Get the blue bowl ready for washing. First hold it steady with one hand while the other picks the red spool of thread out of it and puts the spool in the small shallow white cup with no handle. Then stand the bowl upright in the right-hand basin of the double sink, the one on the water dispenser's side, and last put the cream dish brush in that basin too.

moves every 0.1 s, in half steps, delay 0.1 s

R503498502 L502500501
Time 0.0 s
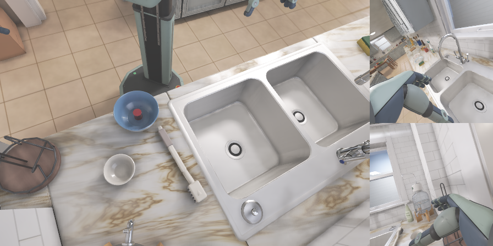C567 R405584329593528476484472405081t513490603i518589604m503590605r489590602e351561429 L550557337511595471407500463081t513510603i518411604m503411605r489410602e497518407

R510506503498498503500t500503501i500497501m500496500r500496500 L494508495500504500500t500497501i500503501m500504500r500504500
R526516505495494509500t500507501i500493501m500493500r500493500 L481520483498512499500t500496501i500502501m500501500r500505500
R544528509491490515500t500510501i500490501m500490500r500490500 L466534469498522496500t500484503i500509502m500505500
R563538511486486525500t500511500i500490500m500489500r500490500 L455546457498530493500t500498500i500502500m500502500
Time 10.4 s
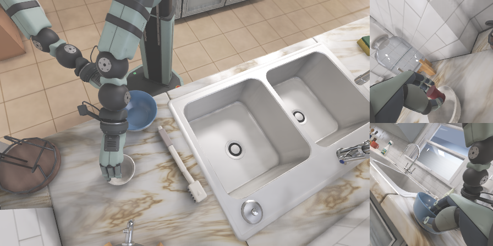C567 R467642333555582486559450437000t513533604i518545605m503544606r490543602e389570390 L466636273494596474497526596026t514476604i517427608m503448606r490439602e490554363

L502532507
L500532503t497489497m501512495
L500530503
L500526503
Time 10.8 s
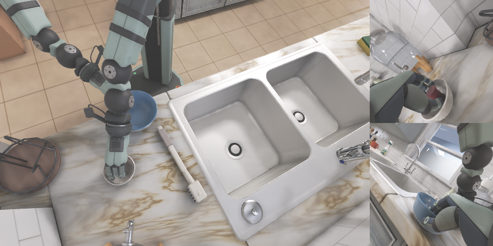C567 R467642333555582486559450437000t513533604i518545605m503543606r490543602e388570390 L467643274493596474496526597026t513476604i517427608m504448606r490439602e491557361

L500514503
hold
L499504504
hold
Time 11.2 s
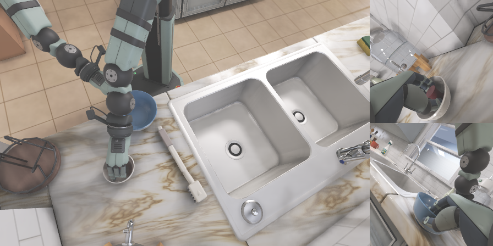C567 R467642333555582485559450437000t513533604i518545605m503543606r490543602e389570390 L467645274493596474496526596025t512476604i517428608m504448606r490439602e490559360

Lt499491498m500510496
L499502502t500497499i500499500m500503499
Lt500501500m500499500
L500500500r500499500
Rt500516493i499489495m501495497r500497499 Lt500501500i500498500r500498500
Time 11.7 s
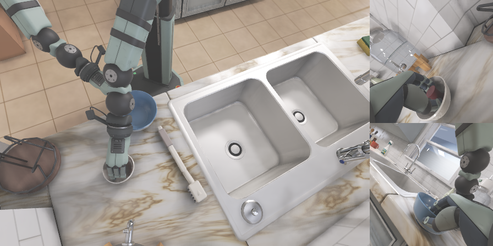C567 R467642333555582485559450437000t513533604i518545605m503543606r490543602e389570390 L467645274493596474496526597026t513477604i517429608m504447606r490439602e490559360

L500498500i500497500m500500499
L499494502i500496500
L500476503
Ri499490496m500496499 L501454506t499501500i500495500
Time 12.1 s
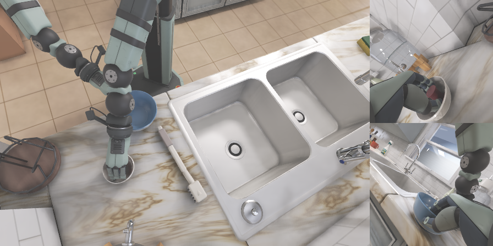C567 R467642333555582485559450437000t513533604i517545605m503543605r489543602e389570390 L467645273493596474497525597027t513477604i517430608m504445606r490437602e490559360

L504438511500494503500i500498500
L507434518502490504500i500501500m501501500
L515448527505482509500i500503500m501502500
L523470533506472515500t500499499
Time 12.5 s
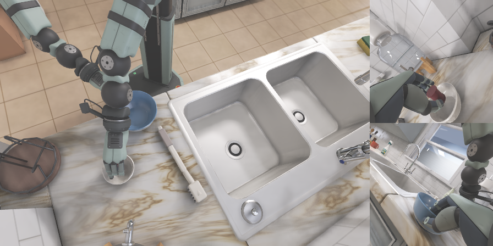C567 R467642333555582485559450437000t512533604i517545605m503543606r489543602e389570390 L467634275493596474493525597031t512479604i517426608m504445606r490437602e492551364

L525484537507468518500i500503499
L525490537509468517500
L525492537509468517500i500502499m499501500
L526492538509466517500t500498500i500502499
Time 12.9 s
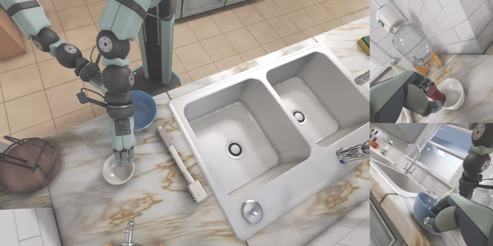C567 R467642333555582486559450437000t512533604i517545605m503543606r489543602e389570390 L472630282486596477470518594028t512479604i517430607m505446606r490437602e495544367

L525492540508468519500i500503500
L525490540508468519500t500498500i500503500m500502500
L526492538509468517500t500498500
L525492537508468516500i500503499
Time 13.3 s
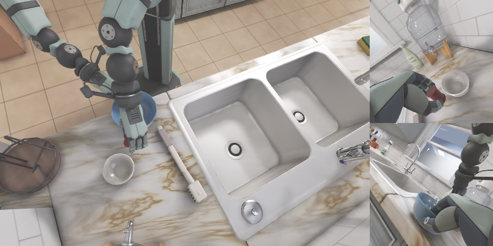C567 R467642333555582485559450437000t512533604i517545605m503543606r489543602e389570390 L478628291477595479444505583026t512479604i517434607m504446607r490437602e501539370

L523492538507468518500i500503499
L525492540508468519500t500498500i500503499m500502499
L526490538509468517500
Rt499516494m501495497r501496498 L525492540509466517500i500502500
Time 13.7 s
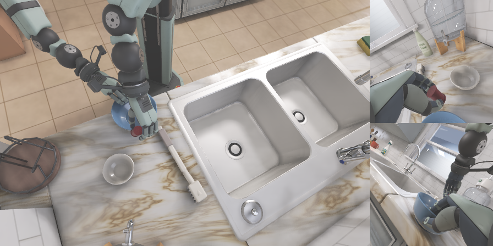C567 R467642333555582485559450437000t512533604i517545605m503543606r489543602e389570390 L482627297471593478428493569024t512479604i517437606m504446607r490437602e505536371

L523492538508466519500t500497500i500503500m500501499
L525492540508468519500
L525492540509468517500t500497499i500503499
L525492540509468517500i500503499
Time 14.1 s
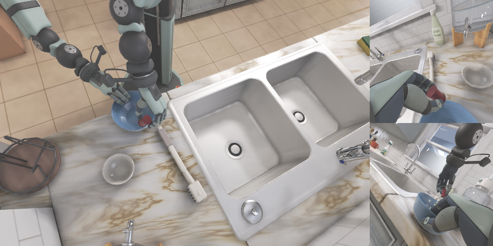C567 R467642333555582485559450437000t512533604i516545605m503543605r489543602e389570390 L487625305464590476415479549023t512478605i517440606m504446606r490437602e512533373

L523492538507468518500i500503499
L523494538507468518500
L525496540509468517500m501502499
L523498538509470517500
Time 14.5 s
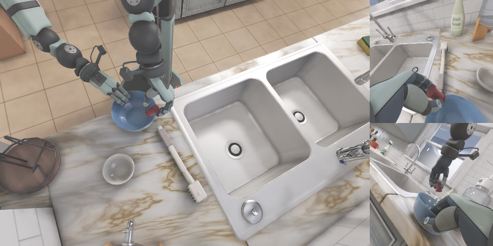C567 R467642333555582486559450437000t512533604i516545605m503543605r489543602e389570390 L492624313458587472410465526021t512478604i517443605m504446606r490437602e520531376

L521502534508472516500
Rm500496498r501498499 L518506529506476512500i501502500
L513514523505482509500
L506518515502488507500
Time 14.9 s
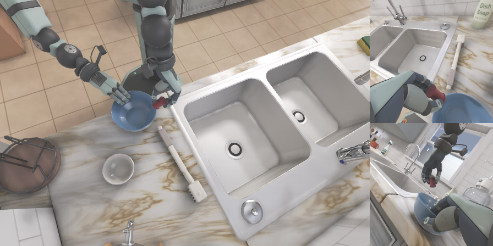C567 R467642333555582486559450437000t512533604i516545605m503543605r490543602e389570390 L497625319455583468411454506021t512478604i517443605m505446606r490437602e528530378

L501512508m499502500
hold
hold
Li499502499
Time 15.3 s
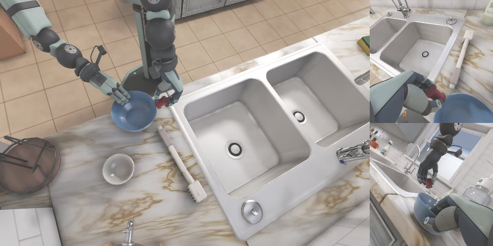C567 R467642333555582486559450437000t512533604i516545605m503543605r490543602e389570390 L498627321454582466413451500021t512478604i518444605m504446606r490437602e530531377

hold
hold
Li500501500
hold
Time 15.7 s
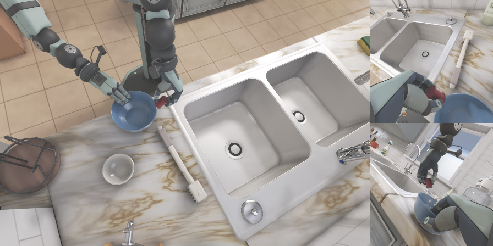C567 R467642333555582486559450437000t512533604i516545605m503543605r490543602e389570390 L498627321454582466413451500020t512478604i517444604m504447606r490437602e530531377

Lt501497500
Lm500501500
hold
Lt500497499
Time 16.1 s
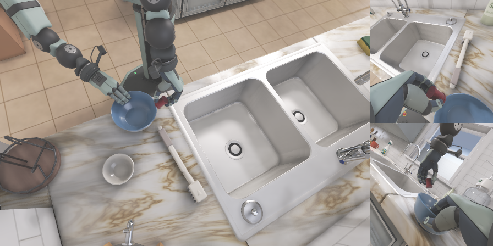C567 R467642333555582486559450437000t512533604i516545605m503543605r490543602e389570390 L498627321454582466413451500020t513478604i517444605m504447606r490437602e530531377

Lm501501499
hold
Rt500516494i500488495r500499499
hold
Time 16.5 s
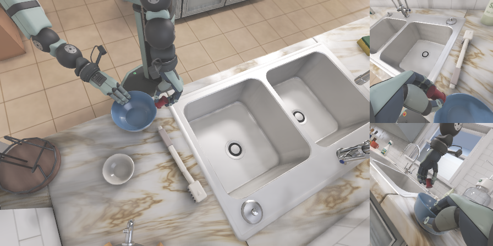C567 R467642333555582486559450437000t512533604i516545605m503543605r490543602e389570390 L498627321454582466413451500021t513478604i517444605m504446606r490437602e530531377

Lm500501500
hold
hold
Lt499497499
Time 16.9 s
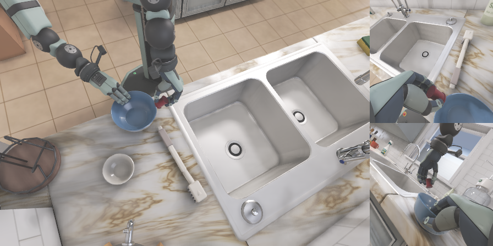C567 R467642333555582486559450437000t512533604i517545605m503543605r490543602e389570390 L498627321454582466413451500021t513478604i517444605m505446606r490437602e530531377

hold
Lm499501499
Lm499501500
hold
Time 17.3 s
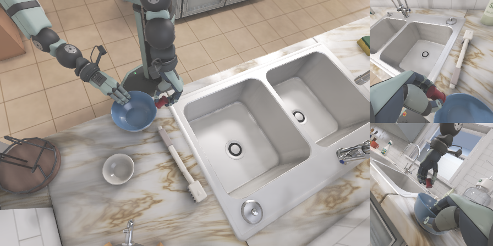C567 R467642333555582486559450437000t512533604i517545605m503543605r490543602e389570390 L498627321454582466413451500021t512478604i517444605m504446606r490437602e530531377

Lt500497500m500501500
Rr500499500
hold
Li500501499
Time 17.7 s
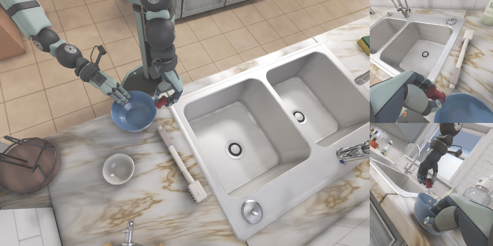C567 R467642333555582486559450437000t512533604i517545605m503543606r490543602e389570390 L498627321454582466413451500021t512478604i517444605m504446606r490437602e530531377

hold
hold
hold
Lt501497499i500501500
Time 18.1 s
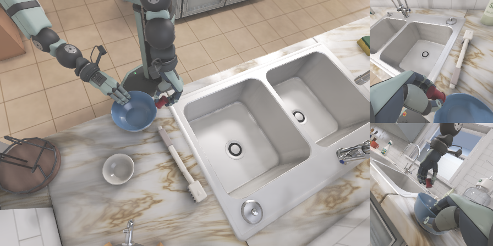C567 R467642333555582486559450437000t512533604i517545605m503543606r490543602e389570390 L498627321454582466413451500020t512478604i517444604m504446606r490437602e530531377

hold
hold
hold
hold
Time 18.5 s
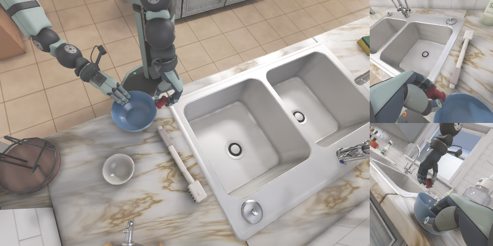C567 R467642333555582486559450437000t512533604i517545605m503543606r490543602e389570390 L498627321454582466413451500020t513478604i517443604m504446606r490437602e530531377

Li500501500m501501499
Lt500498499
Lt500498500
hold
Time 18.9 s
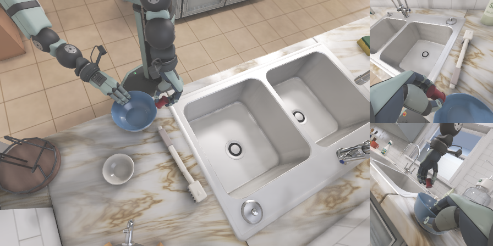C567 R467642333555582486559450437000t512533604i517545605m503543606r490543602e389570390 L498627321454582466413451500021t513478604i517443604m505446606r490437602e530531377

Li499502500m500502500
hold
hold
hold
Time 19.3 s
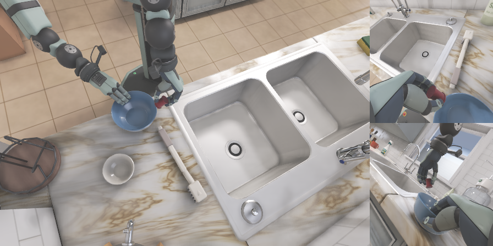C567 R467642333555582486559450437000t512533604i517545605m503543606r490543602e389570390 L498627321454582466413451500021t513478604i516444605m505446606r490437602e530531377

Lm499501499
Li501501500
Lt499498499m499501500
Lm500501500
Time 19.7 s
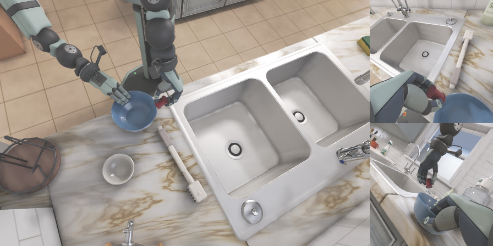C567 R467642333555582486559450437000t512533604i517545605m503543606r490543602e389570390 L498627321454582466413451500021t513478604i517444605m504446606r490437602e530531377

hold
hold
Lt500497500
hold
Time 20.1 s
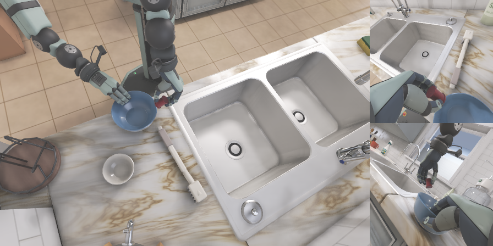C567 R467642333555582486559450437000t512533604i517545605m503543606r490544602e389570390 L498627321454582466413451500021t512478604i517444605m504446606r490437602e530531377

Lt501497500
hold
hold
hold
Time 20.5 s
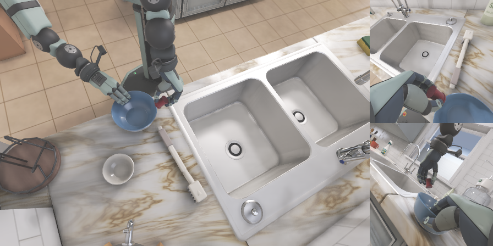C567 R467642333555582486559450437000t512533604i517545605m503543606r490544602e389570390 L498627321454582466413451500020t513478604i517444605m504446606r490437602e530531377

Lm501501500
hold
hold
Li499501499
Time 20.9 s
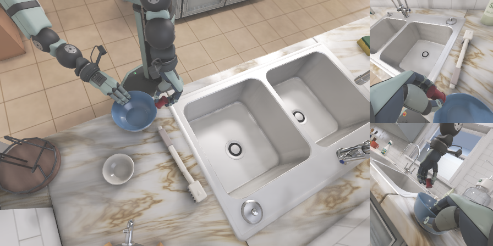C567 R467642333555582486559450437000t512533604i517545605m503543606r490544602e389570390 L498627321454582466413451500021t513478604i517444605m505446606r490437602e530531377

hold
Lt500498499
Lm499501500
hold
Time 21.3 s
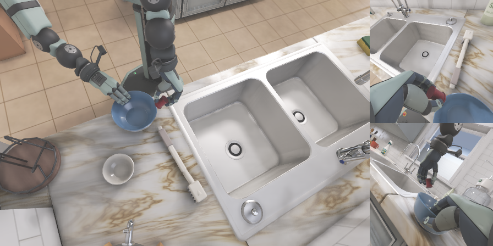C567 R467642333555582486559450437000t512533604i517545605m503543606r490544602e389570390 L498627321454582466413451500021t513478604i517444604m505446606r490437602e530531377

hold
Lm500501499
Li501501500
hold
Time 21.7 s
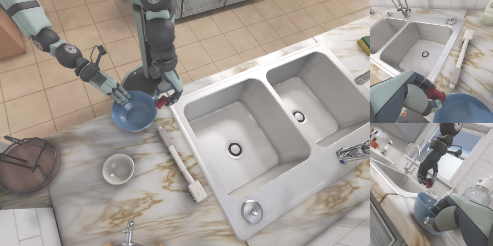C567 R467642333555582486559450437000t512533604i517545605m503543606r490544602e389570390 L498627321454582466413451500021t513478604i517444604m504446606r490437602e530531377

hold
Lt500498500
Li500502500
hold
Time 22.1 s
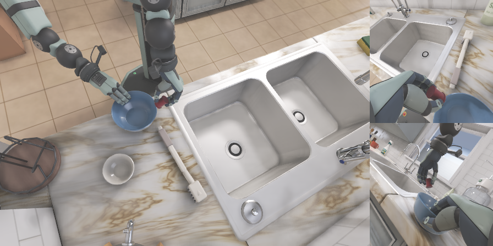C567 R467642333555582486559450437000t512533604i517545605m503543606r490544602e389570390 L498627321454582466413451500021t513478604i518444604m504446606r490437602e530531377

Lt500499500i500498501m500502499r500501500
L495498494501504496500t501494499i500500501m500503499r500505500
L486498482500508490500t501490498i500503500m500504499r500508500
L476498466501512483500t501489497i500505498r500510500
